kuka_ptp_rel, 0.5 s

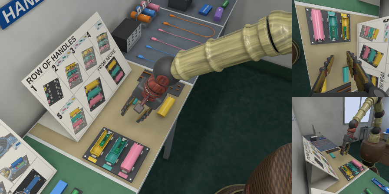R joints 10 9 32 92 2 26 93, 675 -103 102, 37 -5 -93, 89 -24 37, 46. Torso joints 111. Camera 536 403 864, 11 -61 -79, -98 -21 2

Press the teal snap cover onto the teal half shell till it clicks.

PTP_REL {A1 8.51, A2 13.56, A3 -5.82, A4 -13.90, A5 -0.29, A6 16.69, A7 -7.85}
